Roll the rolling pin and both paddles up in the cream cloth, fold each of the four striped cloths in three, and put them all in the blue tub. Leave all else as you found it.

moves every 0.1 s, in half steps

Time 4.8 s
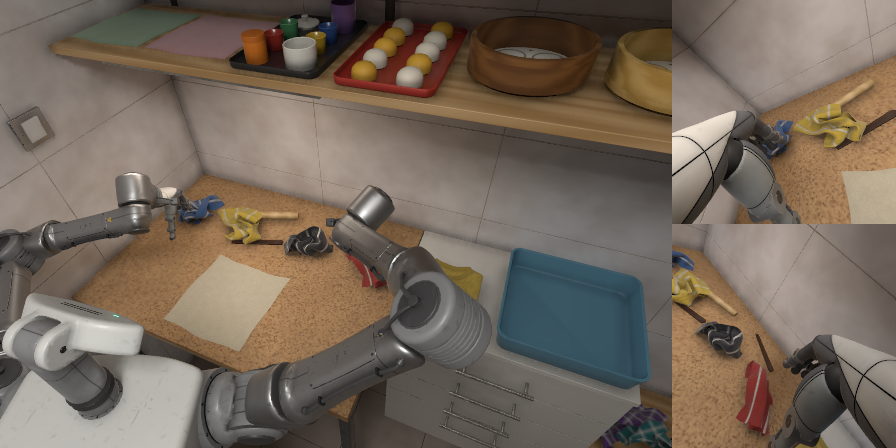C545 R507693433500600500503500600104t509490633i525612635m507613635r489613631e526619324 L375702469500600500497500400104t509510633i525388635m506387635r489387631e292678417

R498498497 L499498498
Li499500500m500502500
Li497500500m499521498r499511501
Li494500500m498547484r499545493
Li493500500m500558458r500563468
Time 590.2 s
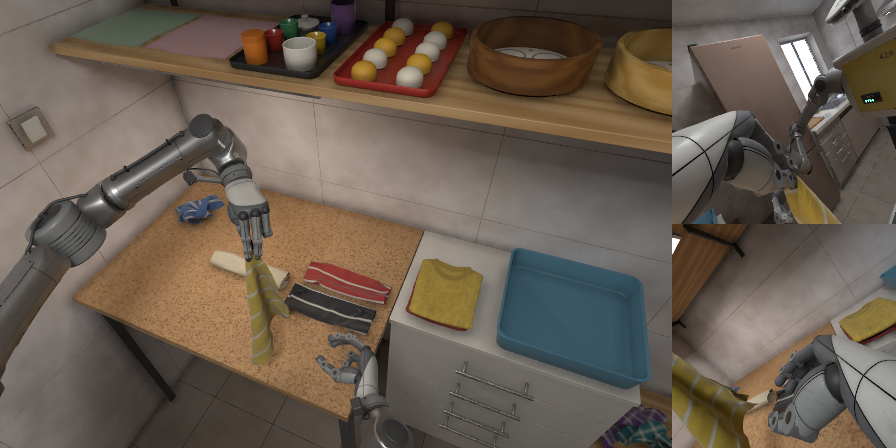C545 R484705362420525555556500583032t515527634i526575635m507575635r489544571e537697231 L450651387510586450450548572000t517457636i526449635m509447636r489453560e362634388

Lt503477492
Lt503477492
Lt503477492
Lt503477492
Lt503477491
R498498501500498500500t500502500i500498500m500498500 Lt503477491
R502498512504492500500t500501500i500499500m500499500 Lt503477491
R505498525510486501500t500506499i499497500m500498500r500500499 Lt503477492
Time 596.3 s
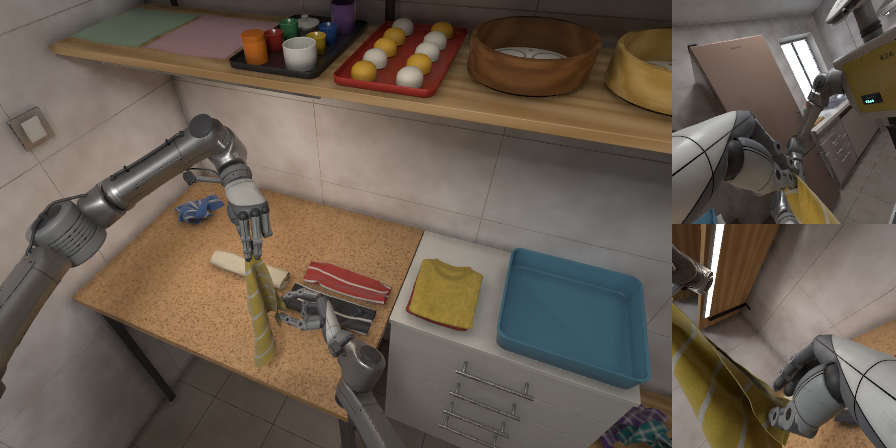C545 R458706392403512523520480596023t515531634i526571636m507570635r489543571e525705272 L450651387510586450450548572000t517457636i526449635m509447636r489453560e362634388

Lt503477492
Lt503477492
Lt503477492
Lt503477491
Lt503477491
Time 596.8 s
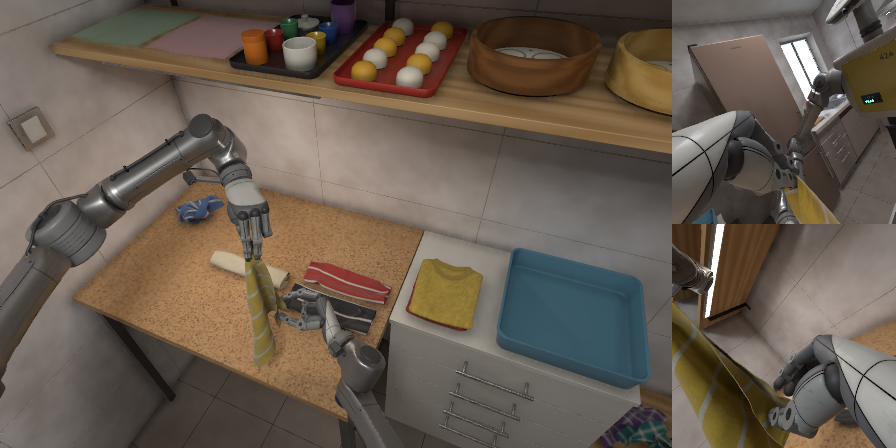C545 R458706392403512523520480596023t515531634i526571636m507570635r489543571e525705272 L450651387510586450450548572000t517457636i526449635m509447636r489453560e362634388

Rt500501500i500498500m500499500 Lt503477491
Rt501505500i500495500m500496500 Lt503477492
Rt501506500i500494500m500495500 Lt503477492
Rt501506500i500493500m500495500 Lt503477492
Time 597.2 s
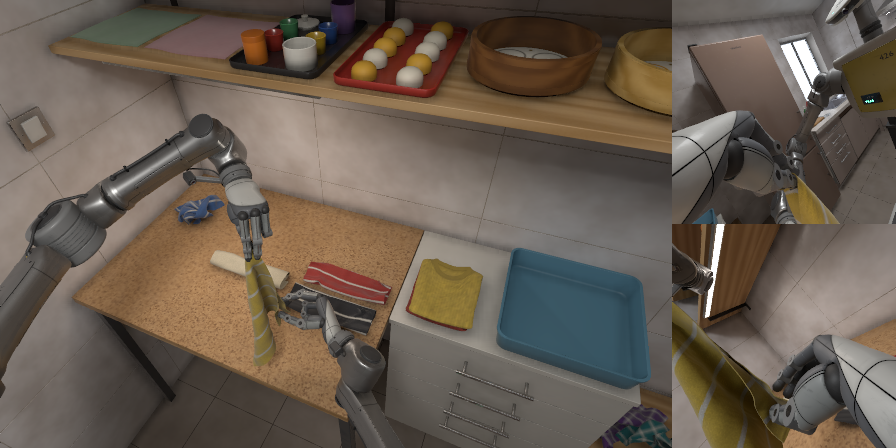C545 R458706392403512523520480596014t516536635i526566636m507566636r489543571e525705272 L450651387510586450450548572000t517457636i526449635m509447636r489453560e362634388

Rt501505500i500493500m500494500 Lt503477492
Rt501505500i500493500m500494500 Lt503477492
Rt501505500i500493500m500494500 Lt503477492
Rt501505500i500493499m500494500 Lt503477492
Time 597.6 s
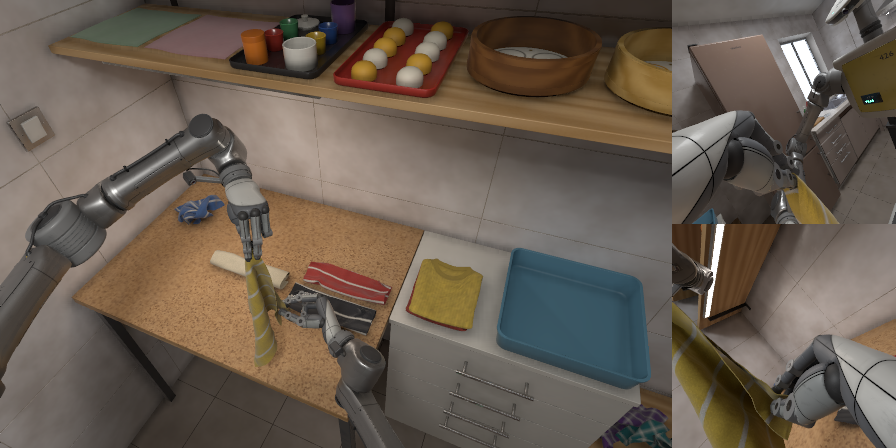C545 R458706392403512523520480596000t517542635i526557636m507559636r489543571e525705272 L450651387510586450450548572000t517457636i526449635m509447636r489453560e362634388

Rt501505500i500493498m500494500 Lt503477491
Rt501505500m500494500 Lt503477491
Rt501507500m500494500 Lt503477491
Rt501507498i498497499m500496498 Lt503477492
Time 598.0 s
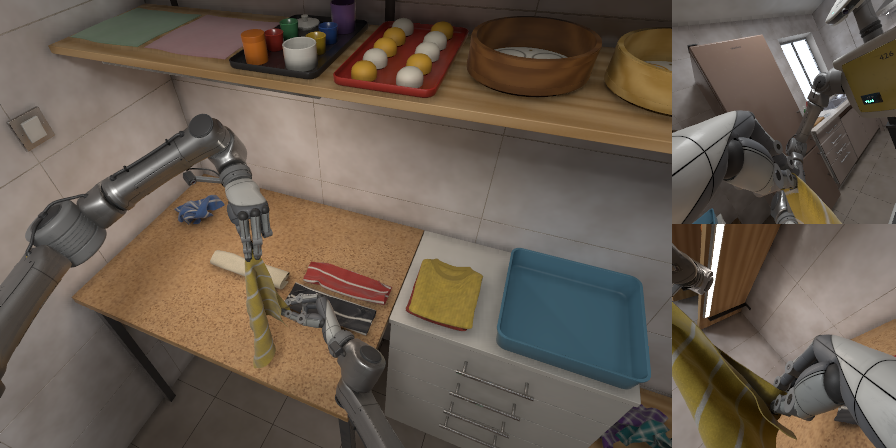C545 R458706392403512523520480596000t517542636i527555636m507555638r489543571e525705272 L450651387510586450450548572000t517457636i526449635m508447636r489453560e362634388

Rt502516495i497493498m499492496r500500498 Lt503477492
Rt503522491i496489496m498489493r500500497 Lt503477492
Rt503524491i496488496m498488494r500500497 Lt503477492
Rt503523491r500500497 Lt503477492
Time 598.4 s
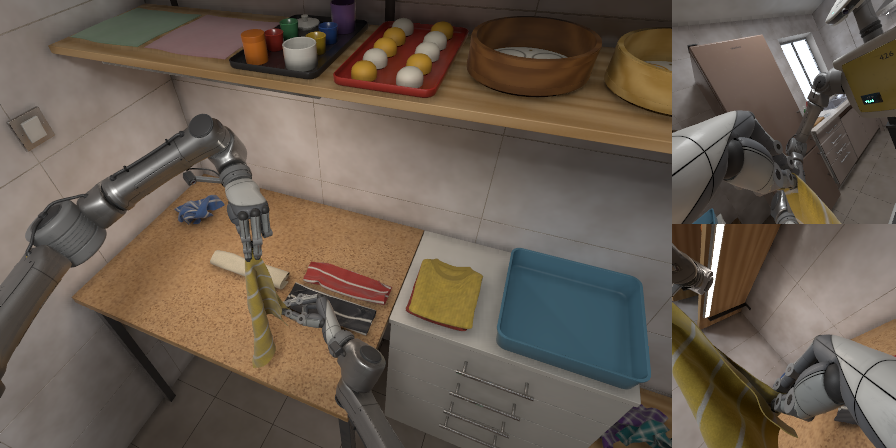C545 R458706392403512523520480596000t517543636i526554636m506553636r489543568e525705272 L450651387510586450450548572000t517457636i526449635m509447636r489453560e362634388

Rt503522492r500500497 Lt503477492
Rt503522492m500491495r500500497 Lt503477492
Rt503523492r500501497 Lt503477491
Rt503523492r500501497 Lt503477491
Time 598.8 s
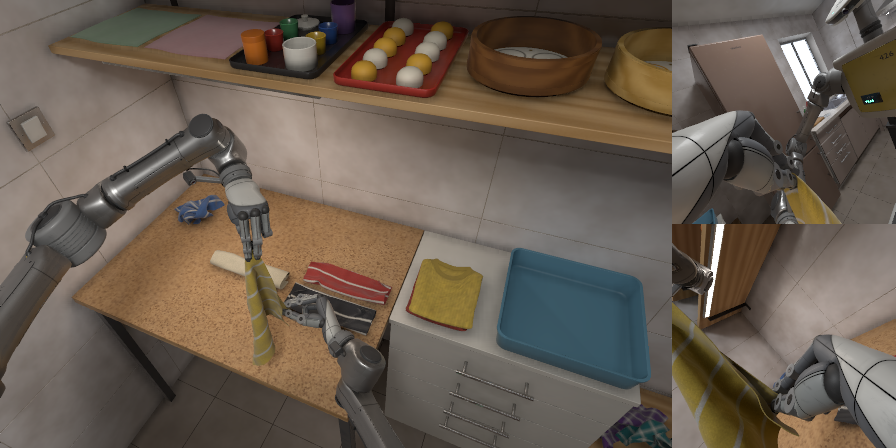C545 R458706392403512523520480596000t517543636i526554636m508552636r489544564e525705272 L450651387510586450450548572000t517457636i526449635m509447636r489453560e362634388

Rt503523492r500501497 Lt503477491
Rt503523492r500501497 Lt503477492
Rt503523492 Lt503477492
Rt503523492r500501499 Lt503477492
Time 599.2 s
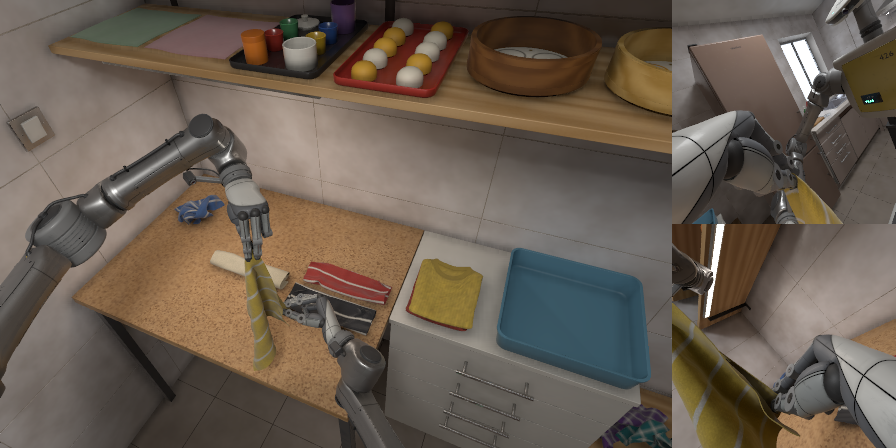C545 R458706392403512523520480596000t517543636i526554636m509553636r489545561e525705272 L450651387510586450450548572000t517457636i526449635m509447636r489453560e362634388

Rt503523492r500501499 Lt503477492
Rt503523491 Lt503477492
Rt503523491 Lt503477492
Rt503523491 Lt503477492
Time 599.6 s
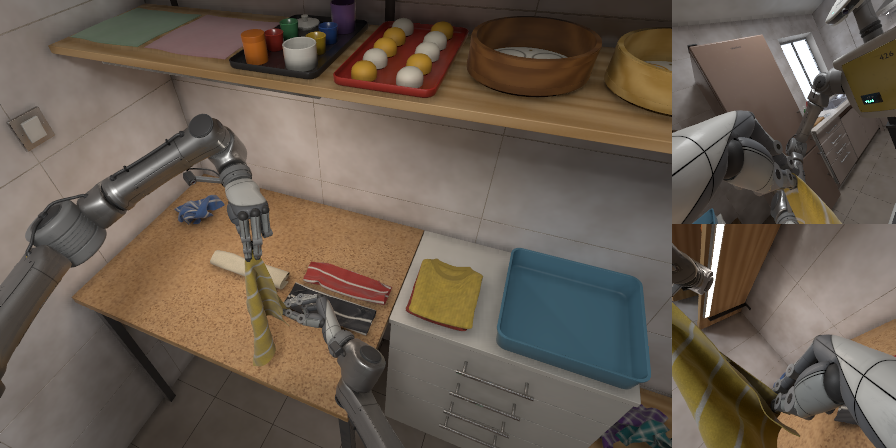C545 R458706392403512523520480596000t517543636i526554636m509553636r489546560e525705272 L450651387510586450450548572000t517457636i526449635m509447636r489453560e362634388

Rt503523492 Lt503477491
Rt503523492 Lt503477491
Rt503523492 Lt503477491
Rt503523492 Lt503477492
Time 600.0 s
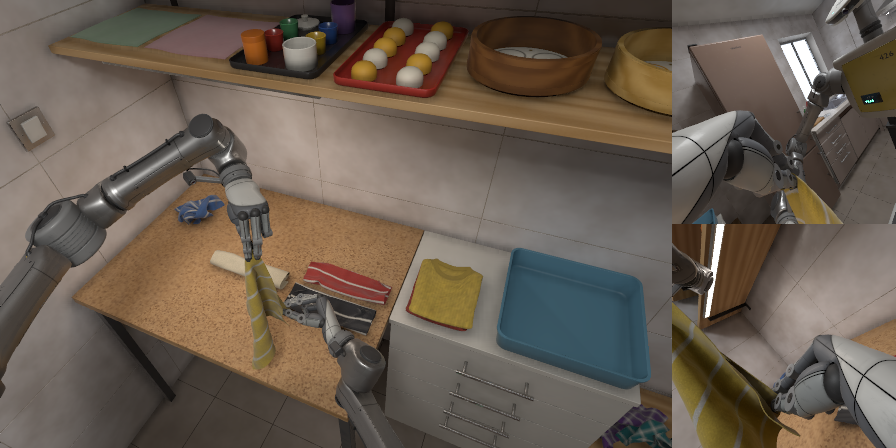C545 R458706392403512523520480596000t517543636i526554636m509553636r489546560e525705272 L450651387510586450450548572000t517457636i526449635m508447636r489453560e362634388

Rt503523492 Lt503477492
Rt503523491 Lt503477492
Rt503523491 Lt503477492
Rt503523491 Lt503477492
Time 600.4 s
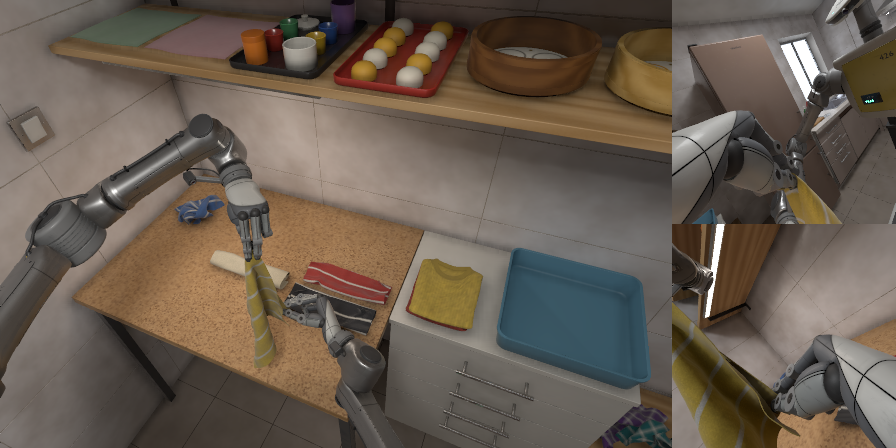C545 R458706392403512523520480596000t517543636i526554636m509553636r489546560e525705272 L450651387510586450450548572000t517457636i526449635m509447636r489453560e362634388

Rt503523492 Lt503477492
Rt503523492 Lt503477492
Rt503523492 Lt503477491
Rt503523492 Lt503477491
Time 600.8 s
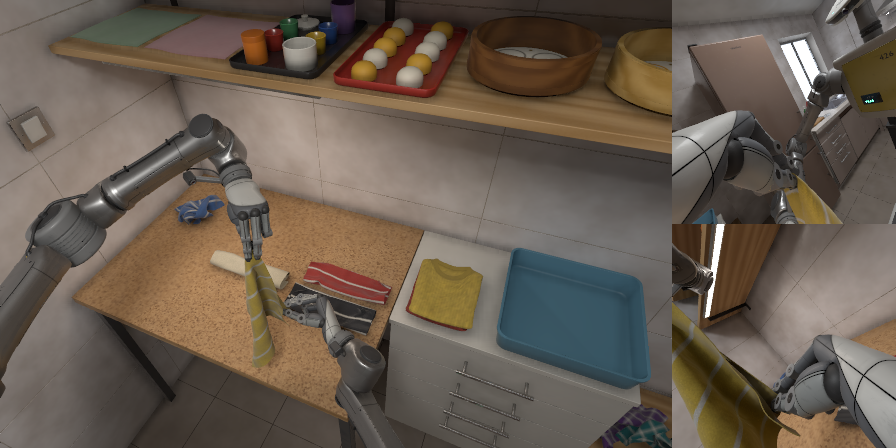C545 R458706392403512523520480596000t517543636i526554636m509553636r489546560e525705272 L450651387510586450450548572000t517457636i526449635m509447636r489453560e362634388

Rt503523491 Lt503477491
Rt503523491 Lt503477492
Rt503523491 Lt503477492
Rt503523492 Lt503477492
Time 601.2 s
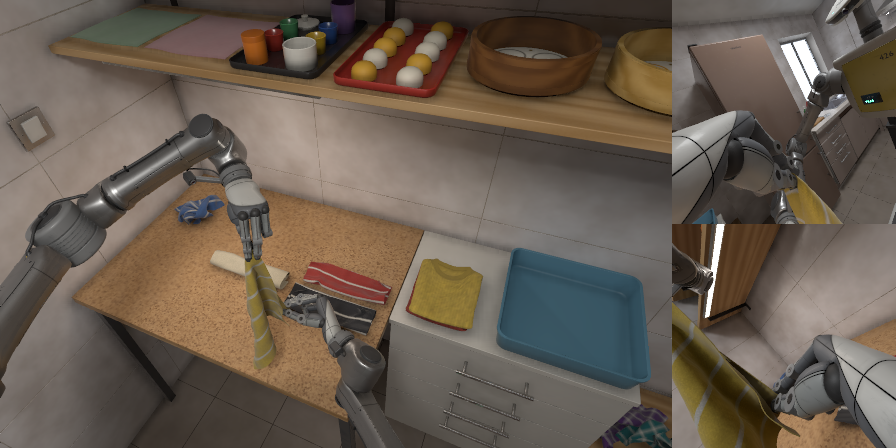C545 R458706392403512523520480596000t517543636i526554636m509553636r489546560e525705272 L450651387510586450450548572000t517457636i526449635m509447636r489453560e362634388

Rt503523492 Lt503477492
Rt503523492 Lt503477492
Rt503523492 Lt503477492
Rt503523491 Lt503477492
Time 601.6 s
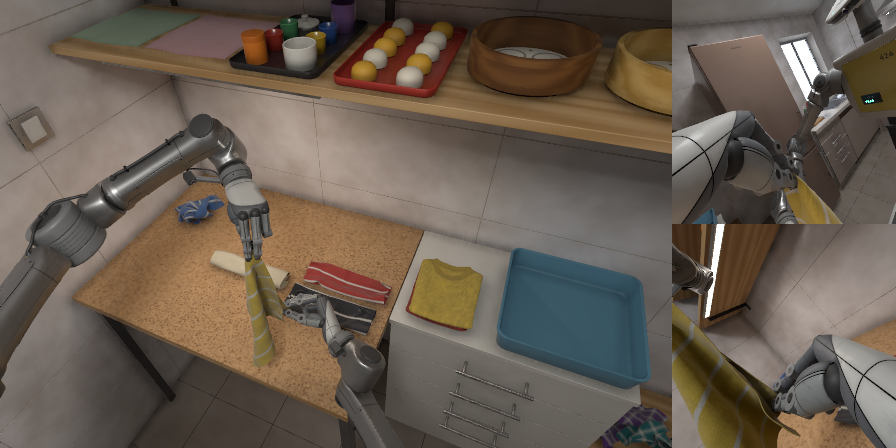C545 R458706392403512523520480596000t517543636i526554636m509553636r489546560e525705272 L450651387510586450450548572000t517457636i526449635m509447636r489453560e362634388

Rt503523491 Lt503477491
Rt503523491 Lt503477491
Rt503523492 Lt503477491
Rt503523492 Lt503477492
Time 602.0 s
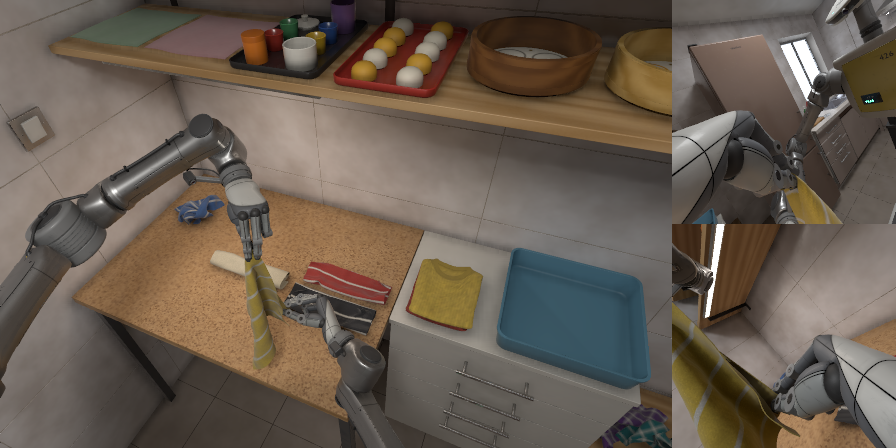C545 R458706392403512523520480596000t517543636i526554636m509553636r489546560e525705272 L450651387510586450450548572000t517457636i526449635m508447636r489453560e362634388

Rt503523492 Lt503477492
Rt503523492 Lt503477492
R502496496498502497500t503523491 L495500498t503477492
R507494492496502493500t503523491 L491500500502500499500t503477492
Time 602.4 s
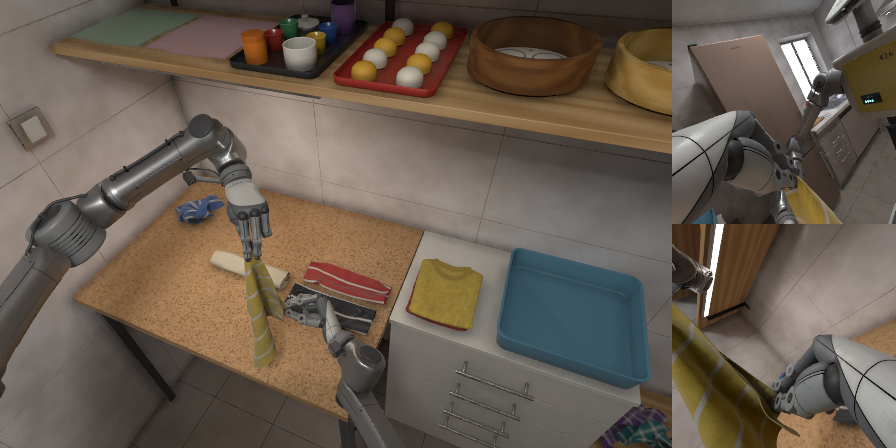C545 R459706391404514523521481596000t517543636i526554636m509553636r489546560e525705272 L449651387510586450450548572000t517457636i526449635m509447636r489453560e362634388

R514488485495504487500t503523491 L487502501504500500500t503477492
R519484480495506482500t503523492 L485504502504500500500t503477492
R524480477493506479500t503523492 L483508503506498499500t503477491
R526478476492506477500t503523492 L480510505507498501500t503477491
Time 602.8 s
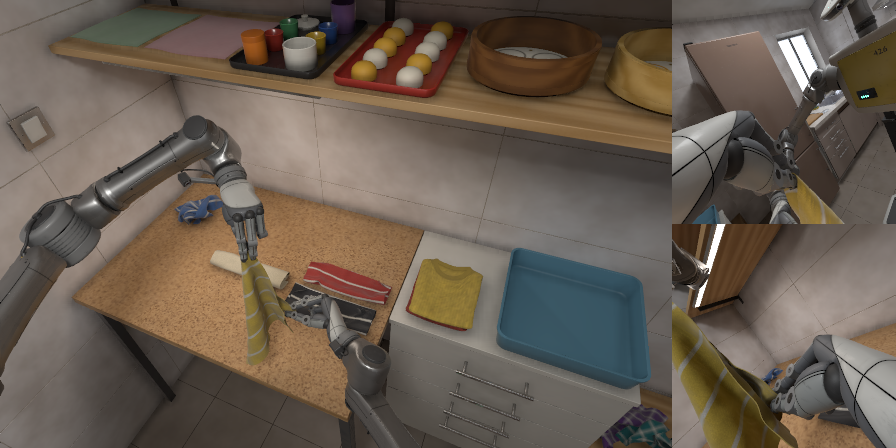C545 R463703388407527526522483596000t517543636i526554636m509553636r489546560e533696269 L447653388511588454449545574000t517457636i526449635m509447636r489453560e359634388

R526478476491506475500t503523492 L478510506507500501500t503477491
R524478477491508475500t503523492 L481512504507500501500t503477492
R526476476491508475500t503523492 L484514504507500501500t503477492e494498501
R526476476491506475500t503523492 L483514503507500501500t503477492e491496500
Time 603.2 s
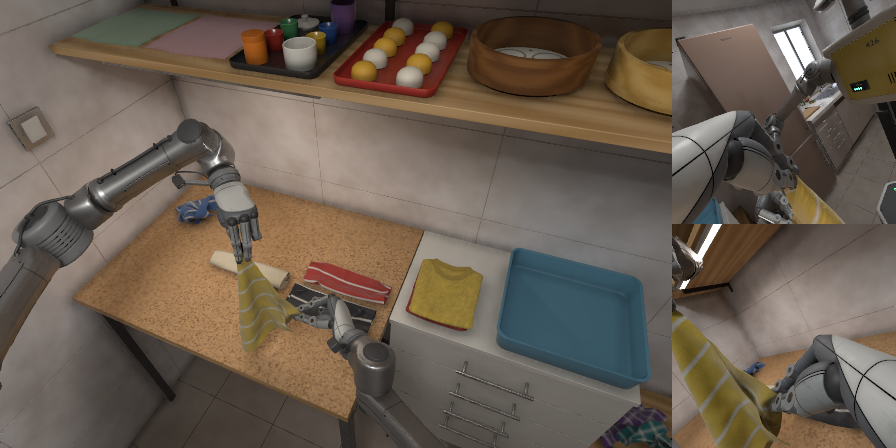C545 R469700383415544529525485596000t517543636i526554636m509553636r489546560e544678267 L443656390510590458449541576000t517457636i526449635m509447636r489453560e355634389

R527476478488506475500t503523491 L483516503507500501500t503477492
R525476479488506475500t503523491 L483518503507500501500t503477492
R525474479490506474500t503523491 L484520504507500501500t503477492
R525476479490506474500t503523492 L483522503508498502500t503477491
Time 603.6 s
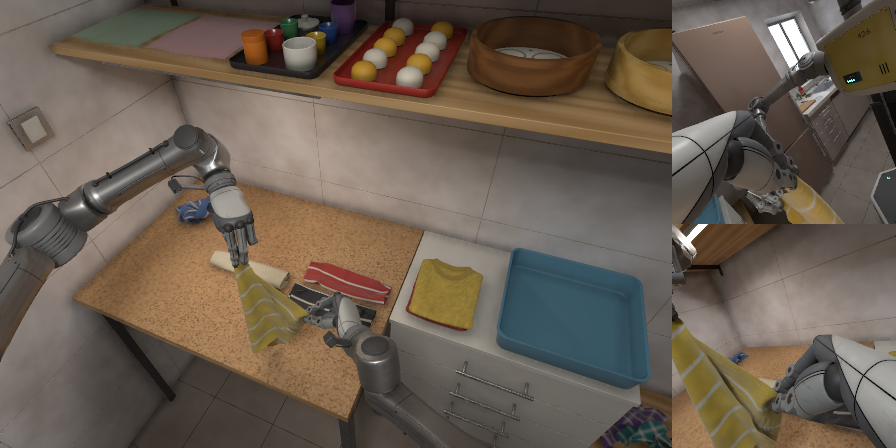C545 R475696379426560529527487595000t517543636i526554636m509553636r489546560e551655267 L440660391510592463449537577000t517457636i527448635m509447636r489453560e352635389

R523474480488506475500t503523492 L485524502508498502500t503477491
R520472482488506475500t503523492 L488524500507498501500t503477491
R515472482488506475500t503523492e489384520 L491524500507498501500t503477492
R513470483490506474500t503523492e481386523 L495522498507498501500t503477492
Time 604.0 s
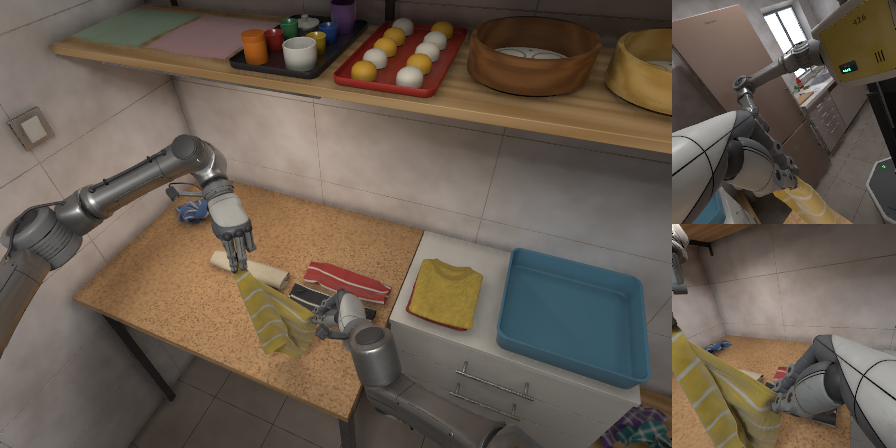C545 R480692376437573527530490595000t517543636i526554636m509553636r489546560e551632269 L439665392510594467447533578000t517457636i527449635m509447636r489453560e348637389

R513466486488506475500t503523492 L496522498507498501500t503477492
R508462486488506475500t503523491 L496522498507498501500t503477492
R505460488488506475500t503523491 L496524498507498501500t503477492
R503456489488506475500t503523491 L496522498507498501500t503477491
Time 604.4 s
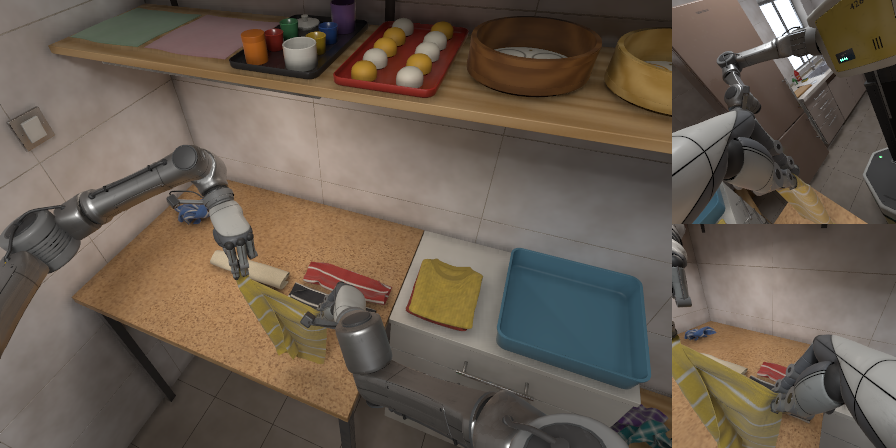C545 R483686373452584524533492594000t517543636i526554636m508552635r489546560e546609272 L438670392509595472446529579000t517457636i527448635m509447636r489453560e347638389

R503456489486506476500t503523492e459408516 L498520497506498499500t503477491e496502500
R501458490487506477500t503523492e463424512 L498520497506498499500t503477491
R500464491489504481500t503523492e467442512 L498516497506498499500t503477492
R499470494492504486500t503523491e474456510 L498512497504498500500t503477492
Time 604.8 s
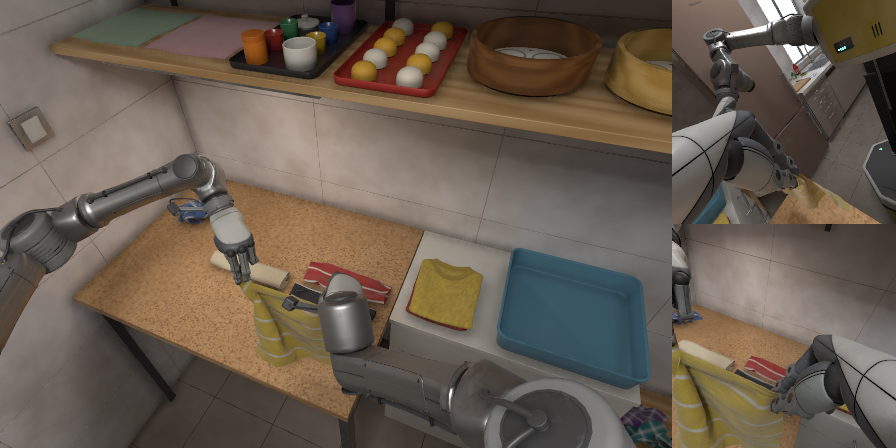C545 R484677371467593518536495593000t517543636i526554636m508551635r489546560e539594273 L438675392510597476445525579000t517457636i527448635m509447636r489453560e345639388

R497480495495502491500t503523491e482474508 L499508498t503477492
R498490497t503523491e489490509 Lt503478492
Rt503523491e497498506 Lt503478491
Rt503523491 Lt503478491
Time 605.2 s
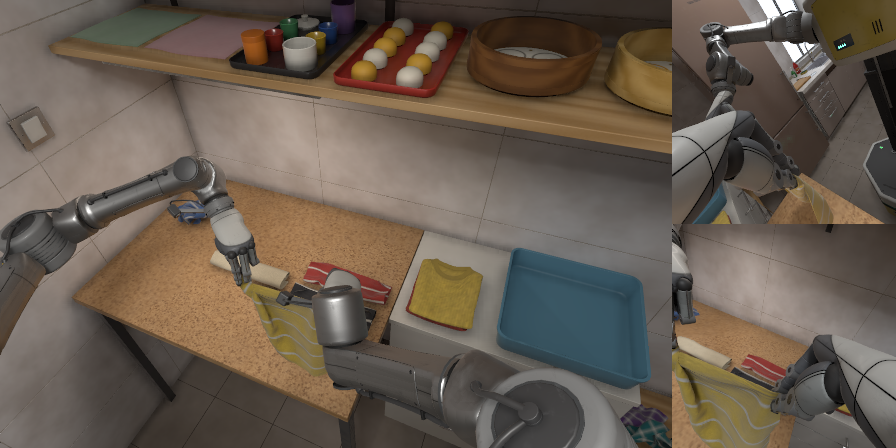C545 R484676371469594516536495593000t517543636i526554636m508551635r489546560e537590273 L439676392511597477445525579000t517457636i527448635m509447636r489453560e344639388

Rt503523491 Lt503478492
Rt503523491 L496498498t503477492
Rt503523491 Lt503477492
Rt503523492 Lt503477492
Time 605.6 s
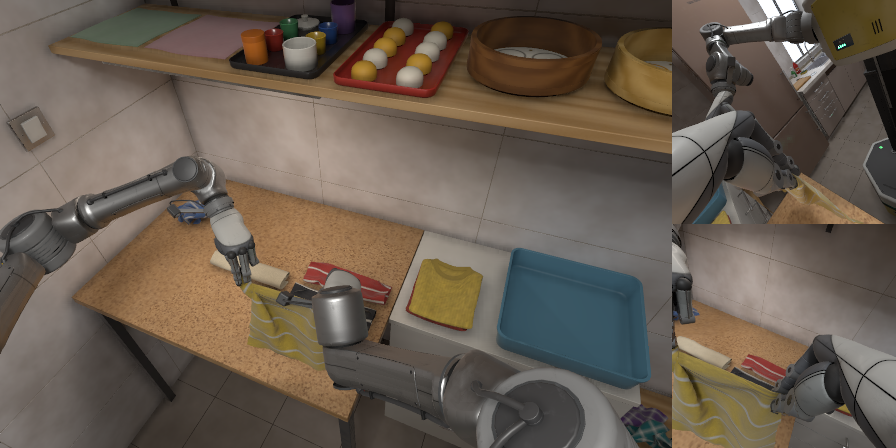C545 R484676371470594517536495593000t517543636i526554636m508551635r489546560e537590273 L438676392510597477445525579000t517457636i527448635m509447636r489453560e344639388

Rt503523492 Lt503477492
Rt503523492 Lt503478492
Rt503523491 Lt503478492
Rt503523491 Lt503478491
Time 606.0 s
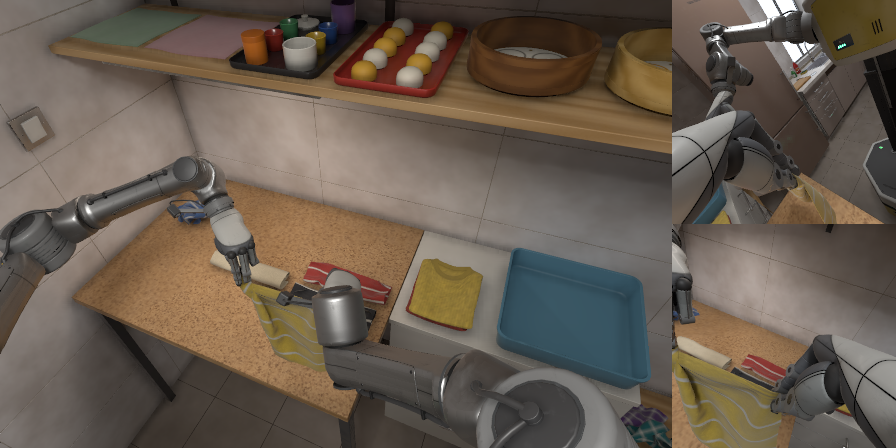C545 R484676371470594517536495593000t517543636i526554636m508551635r489546560e537590273 L438676392510597477445525579000t517457636i527448635m509447636r489453560e344639388

Rt503523491 Lt503478492
Rt503523491 Lt503478492
Rt503523492 Lt503477492
Rt503523492 Lt503477492
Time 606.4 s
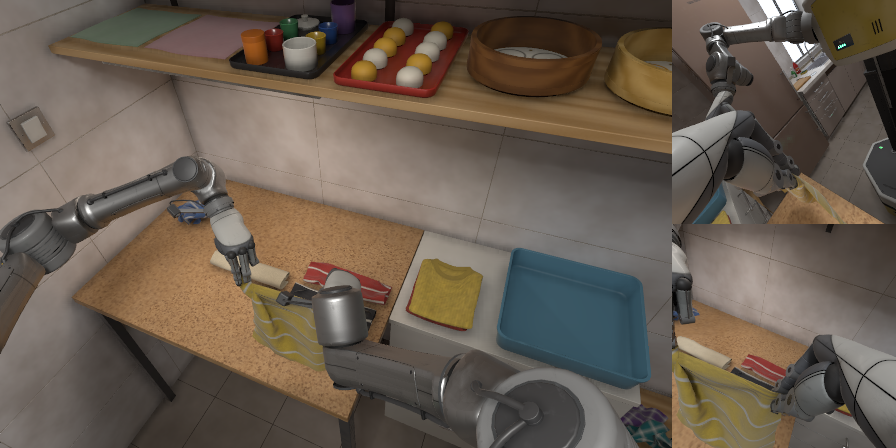C545 R484676371470594517536495593000t517543636i526554636m508551635r489546560e537590273 L438676392510597477445525579000t517457636i527448635m509447636r489453560e344639388

Rt503523492 Lt503477492
Rt503523491 Lt503478492
Rt503523491 Lt503478491
Rt503523491 Lt503478491
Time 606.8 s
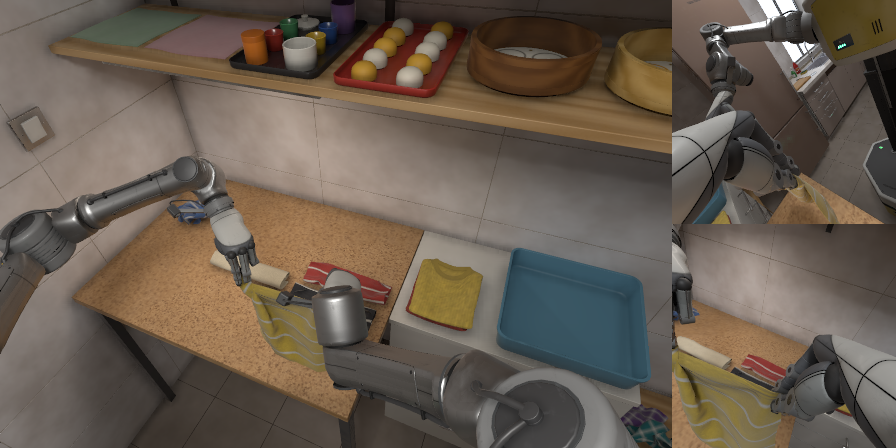C545 R484676371470594517536495593000t517543636i526554636m508551635r489546560e537590273 L438676392510597477445525579000t517457636i527448635m509447636r489453560e344639388

Rt503523491 Lt503478492
Rt503523492 Lt503477492
Rt503523492 Lt503477492
Rt503523492 Lt503477492
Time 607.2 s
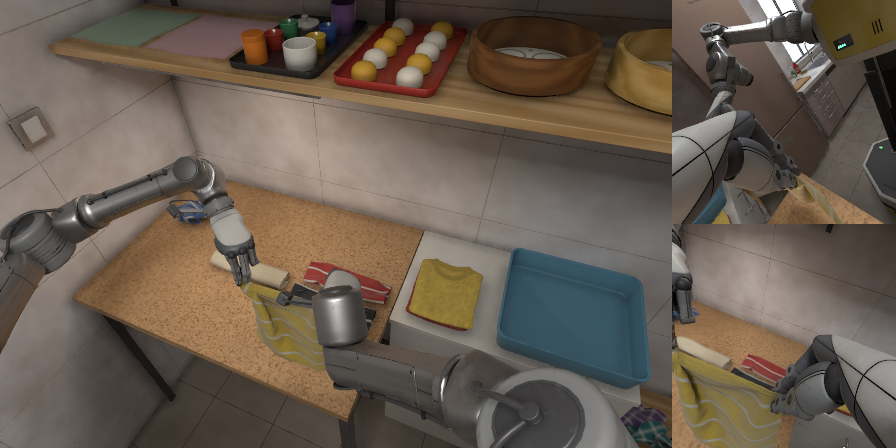C545 R484676371470594517536495593000t517543636i526554636m508551635r489546560e537590273 L438676392510597477445525579000t517457636i527448635m509447636r489453560e344639388

Rt503523491 Lt503478492
Rt503523491 Lt503478492
Rt503523491 Lt503478492
Rt503523491 Lt503478492
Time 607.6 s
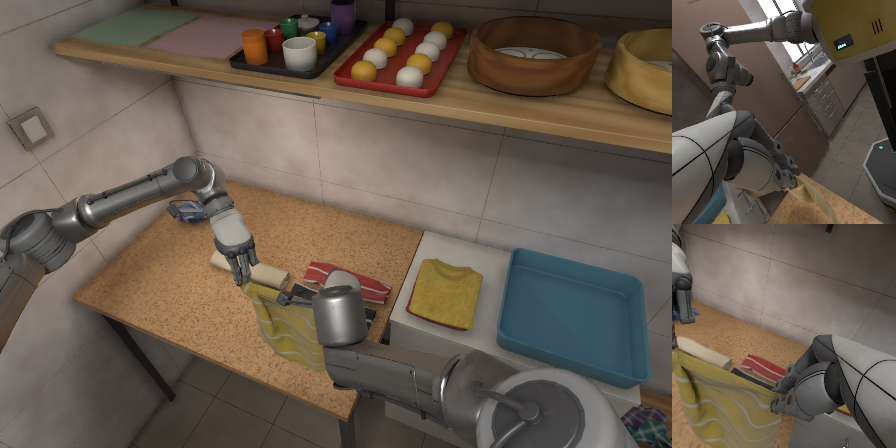C545 R484676371470594517536495593000t517543636i526554636m508551635r489546560e537590273 L438676392510597477445525579000t517457636i527448635m509447636r489453560e344639388

Rt503523492 Lt503478492
Rt503523492 Lt503478492
Rt503523492 Lt503478492
Rt503523491 Lt503478492
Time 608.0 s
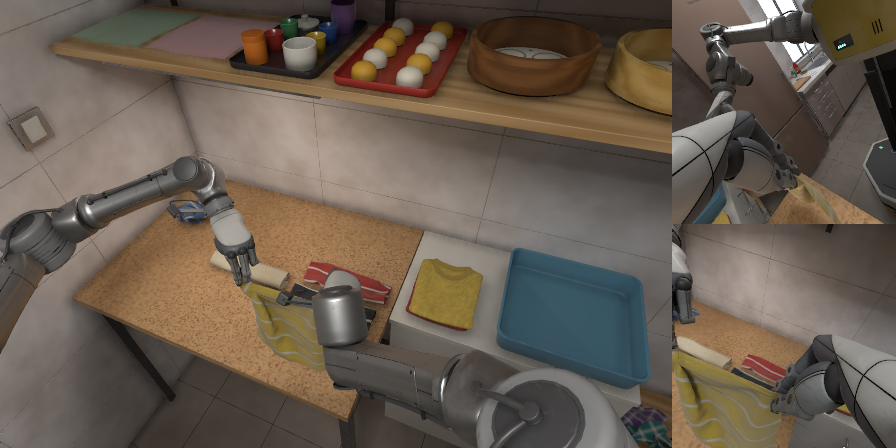C545 R484676371470594517536495593000t517543636i526554636m508551635r489546560e537590273 L438676392510597477445525579000t517457636i527448635m509447636r489453560e344639388

Rt503523491 Lt503478492
Rt503523491 Lt503478492
Rt503523491 Lt503478492
R499494498499500498500t503523492 Lt503478492
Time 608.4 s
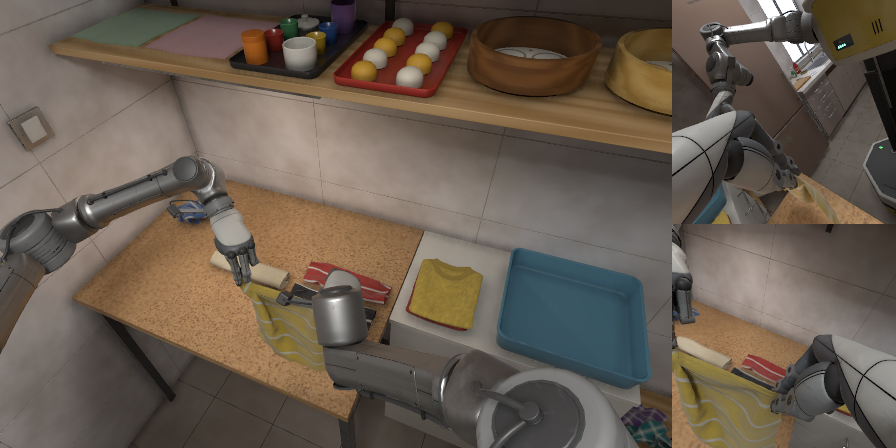C545 R484676371470594516536495593000t517543636i526554636m508551635r489546560e537590273 L438676392510597477445525579000t517457636i527448635m509447636r489453560e344639388

R499484498t503523492e496494500 L499500498499500498500t503478492
R499470498498502497500t503523492e492488498 L501502497497500495500t503478492
R498456497497502495500t503523491e486474492 L502504496498498492500t503478492
R498446497496502493500t503523491e477462492 L506506494497498490500t503478492
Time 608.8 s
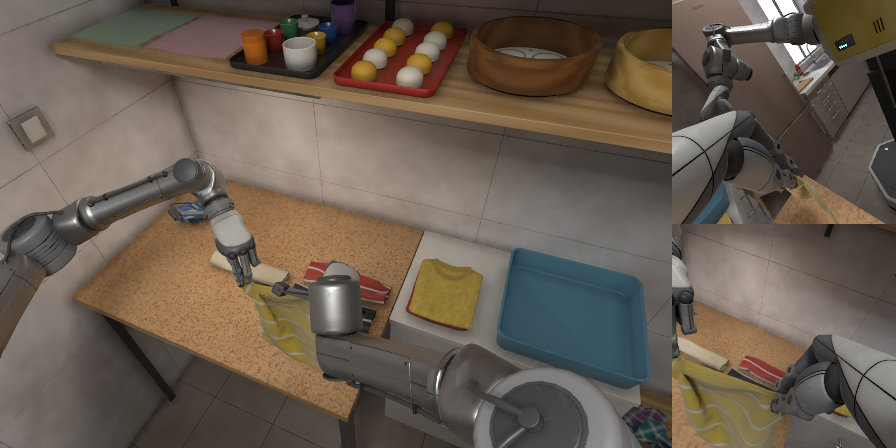C545 R484669371472595515537496593000t517543636i526554636m508551635r489546560e535587272 L439677391514596475445528578000t517457636i527448635m509447636r489453560e344641388

R498442497495504491500t503523491e479462491 L508506493495498491500t503478492
R496442498495504491500t503523492e478466494 L511508491492498491500t503478492
R496444498495504491500t503523492e473460497 L516510491492496491500t503478492
R497444499495504491500t503523492e466456496 L517514490492496491500t503478492
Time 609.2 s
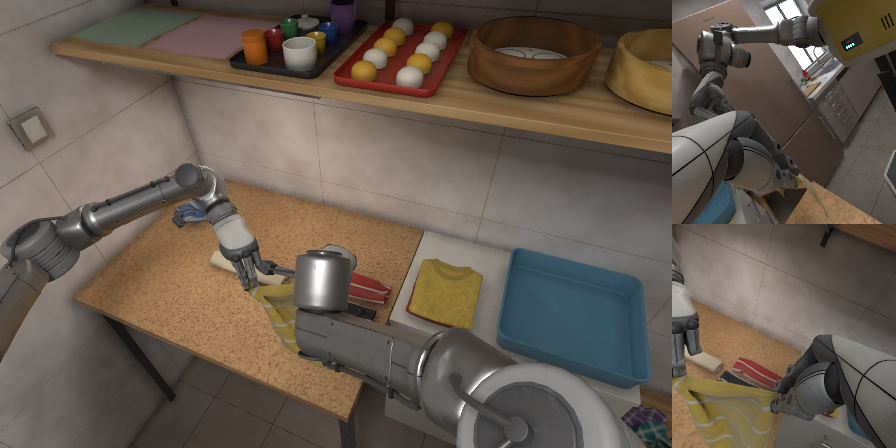C545 R484658371478597512540497592000t517543636i526554636m508551634r489546560e530579270 L443678390521593471446536576000t517457636i527448635m509447636r489453560e344645388

R497442499496504489500t503523491e463454496 L521514488492494493500t503478492
R498446497497504490500t503523491e466460496 L521514488492494493500t503478492
R498456497498502492500t503524491 L517510490493494495500t503478492
R501472497497502495500t503524492 L511508491t503478492
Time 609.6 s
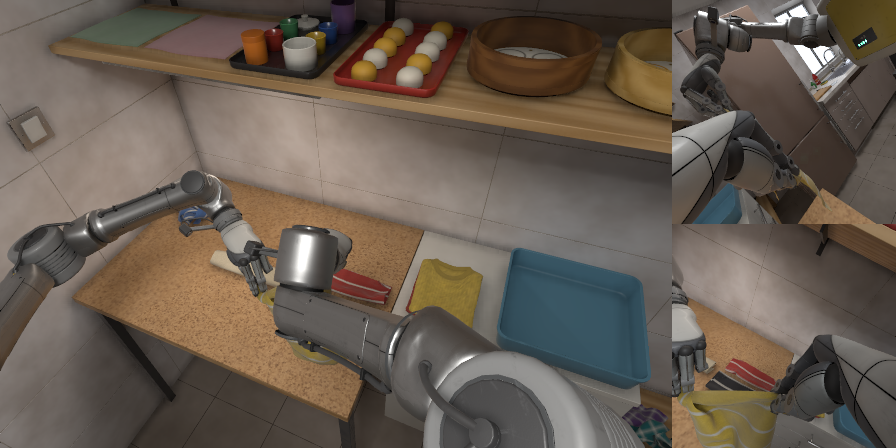C545 R483649371485598510541497591000t517542636i526554636m508550634r489546560e524571268 L447680388526590466445543572000t517456636i527448635m509447636r489453560e345649388

R502484499t503524492 L504506495497498499500t503478492
Rt503524492 Lt503478492
Rt503524491 Lt503478491
Rt503524491 Lt503478491
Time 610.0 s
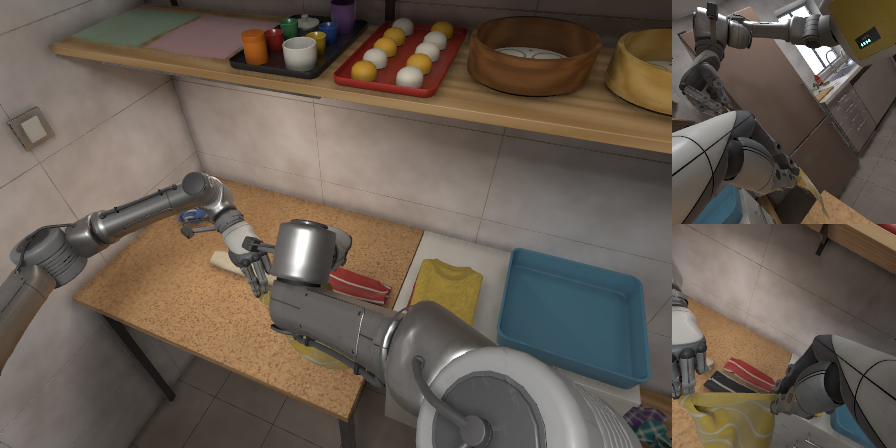C545 R484648371485598510542497591000t517542636i526554636m508550634r489546560e523569268 L448681387527590465445544571000t517456636i527448635m509447636r489453560e345650388

Rt503524491 Lt503478492
Rt503524491 Lt503478492
Rt503524491 Lt503478492
Rt503524491 Lt503478492
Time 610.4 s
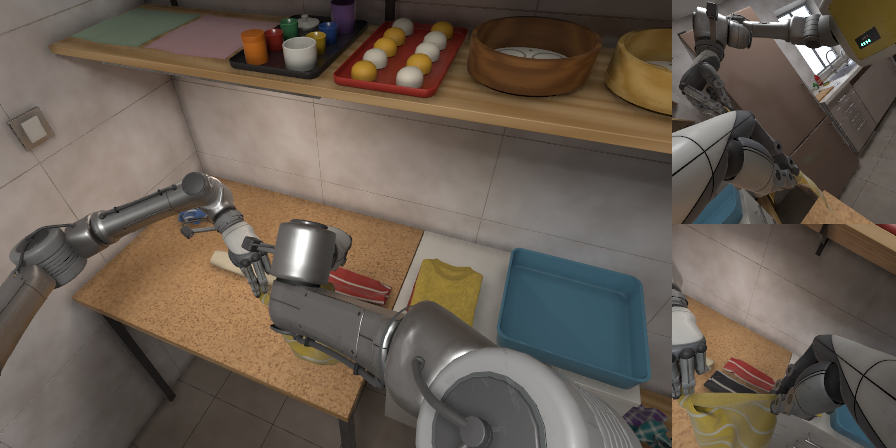C545 R484648371486598510542497591000t517542636i526554636m508550634r489546560e523569268 L448681387527590466445544571000t517456636i527448635m509447636r489453560e345650388

Rt503524491 Lt503478492
Rt503525491 Lt503478492
Rt503525491 Lt503478491
Rt503524491 Lt503478491
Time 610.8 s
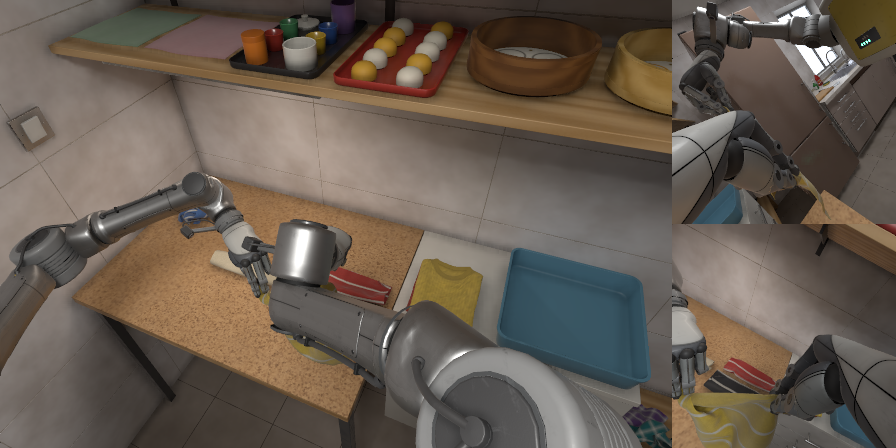C545 R484648371485598510542497591000t517542636i526554636m508550634r489546560e523569268 L448681387527590466445544571000t517456636i527448635m509447636r489453560e345650388

Rt503524491 Lt503478492
Rt503524491 Lt503478492
Rt503525491 Lt503478492
Rt503525491 Lt503478492
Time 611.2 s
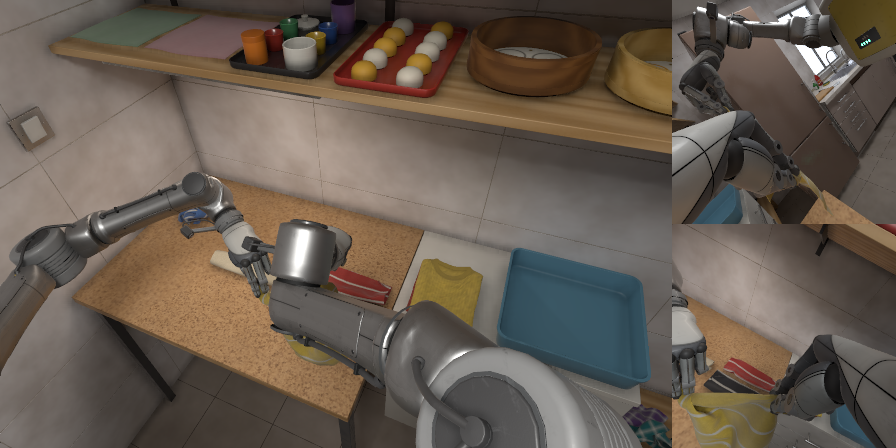C545 R484648371485598510542497591000t517542636i526554636m508550634r489546560e523569268 L448681387527590466445544571000t517457636i527448635m509447636r489453560e345650388

Rt503525491 Lt503478492
Rt503525491 Lt503478492
Rt503525491 Lt503478492
Rt503525491 Lt503478492
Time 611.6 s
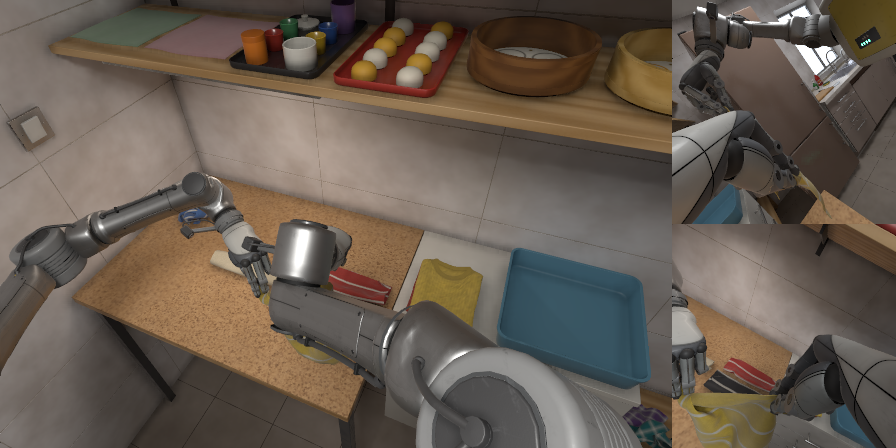C545 R484648371485598510542497591000t517542636i526554636m508550634r489546560e523569268 L448681387527590466445544571000t517456636i527448635m509447636r489453560e345650388

Rt503525491 Lt503478492
Rt503525491 Lt503478492
Rt503525491 Lt502480493i497507497m497508496
Rt503525491 L501502497t500492496i500495501m498499498r500502504
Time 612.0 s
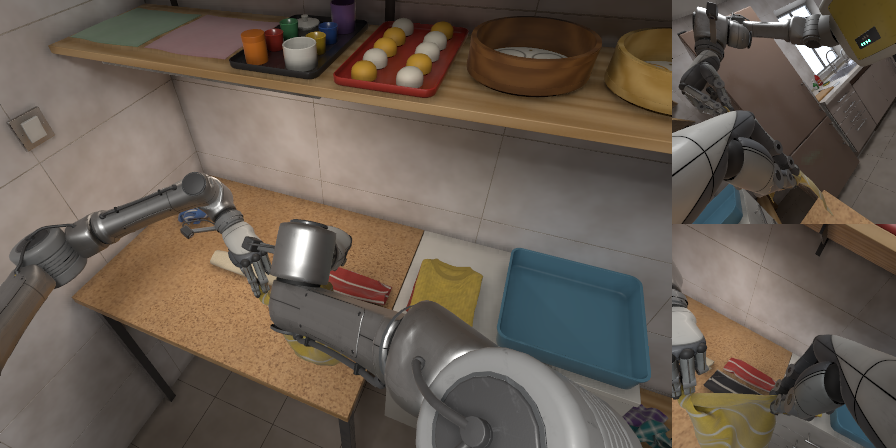C545 R484648371485598510542497591000t517542636i526554636m508550634r489546560e523569268 L448681387527590466445544571000t517456636i527448635m507447636r489453560e345650388

Rt503525491 L502500496t498509498i500486501m499485499r500501505
Rt503525491 L504500495t497517499i501478501m500481501r500503508
Rt503525491 L506498494t497520500i500481498m500479501r500501506
Rt503525491 L506496494i499488498m500488500r500501505
